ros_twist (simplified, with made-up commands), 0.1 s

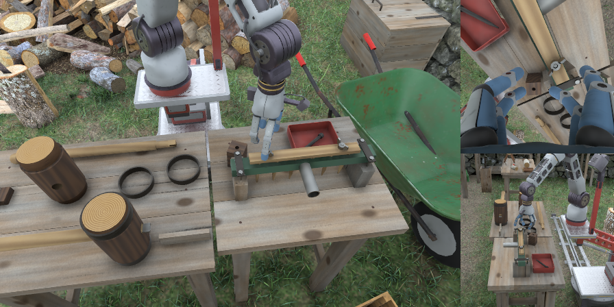R 693 282 186, 0 0 -100, 89 -46 0, 85, tips 18 -28 146, 18 74 147, -18 28 146, -18 -27 147. Base. Camera 1194 147 739, -63 5 -78, 11 99 -3

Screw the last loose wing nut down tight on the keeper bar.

twist: {linear: {x: -0.073, y: 0.000, z: -0.001}, angular: {x: 0.00, y: 0.00, z: 1.28}}
gripper: {position: 0.086}
thumb: {thumb_x: 0.000, thumb_y: 0.000, thumb_z: 0.000}
index: {index_x: 0.000, index_y: 0.000, index_z: 0.000}
middle: {middle_x: 0.000, middle_y: 0.000, middle_z: 0.000}
ring: {ring_x: 0.000, ring_y: 0.000, ring_z: 0.000}
cmd_vel: {linear: {x: 0.000, y: 0.000}, angular: {z: 0.00}}
